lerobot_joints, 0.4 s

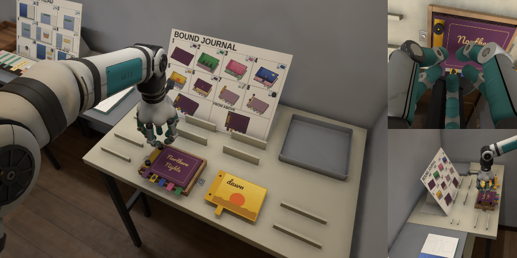R joints -35 39 74 0 67 147, 586 367 125, 0 0 -100, -38 -93 0, 28, tips 0 -22 147, 20 -7 147, 13 18 146, -12 18 146, -20 -7 147. Torso joints 579. Base. Camera 346 -121 703, 41 56 -72, 78 -62 -3
{"j1.pos": -34.7, "j2.pos": 38.5, "j3.pos": 74.2, "j4.pos": 0.4, "j5.pos": 67.1, "j6.pos": 146.7, "grip.pos": 17, "thumb_x.pos": 0.0, "thumb_y.pos": -22.1, "thumb_z.pos": 146.5, "index_x.pos": 20.4, "index_y.pos": -6.9, "index_z.pos": 146.7, "middle_x.pos": 12.9, "middle_y.pos": 17.5, "middle_z.pos": 146.1, "ring_x.pos": -12.5, "ring_y.pos": 17.6, "ring_z.pos": 146.0, "little_x.pos": -20.4, "little_y.pos": -7.0, "little_z.pos": 146.7, "t1.pos": 579.4, "forward.pos": 0.0, "left.pos": 0.0, "turn_left.pos": 0.0}

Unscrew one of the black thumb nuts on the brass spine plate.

{"j1.pos": -35.2, "j2.pos": 41.0, "j3.pos": 73.1, "j4.pos": 0.3, "j5.pos": 65.8, "j6.pos": 152.8, "grip.pos": 18, "thumb_x.pos": 0.0, "thumb_y.pos": -21.8, "thumb_z.pos": 145.8, "index_x.pos": 20.4, "index_y.pos": -6.9, "index_z.pos": 146.3, "middle_x.pos": 13.0, "middle_y.pos": 17.9, "middle_z.pos": 146.2, "ring_x.pos": -12.6, "ring_y.pos": 18.0, "ring_z.pos": 146.2, "little_x.pos": -20.4, "little_y.pos": -6.7, "little_z.pos": 146.3, "t1.pos": 579.3, "forward.pos": -0.3, "left.pos": 0.2, "turn_left.pos": 0.0}
